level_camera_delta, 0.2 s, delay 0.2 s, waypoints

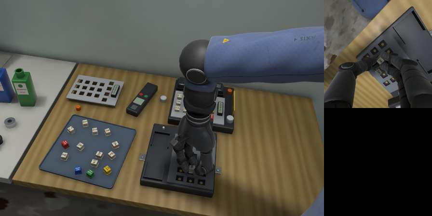R 133 741 505, 6 99 -11, -59 12 80, 8, tips 0 -15 177, 15 15 179, -15 16 178. Base. Camera 806, 4 71 70, 100 -6 0

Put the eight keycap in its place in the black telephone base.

R501504499500502501492t500503499i500497499m500499500 B500500500
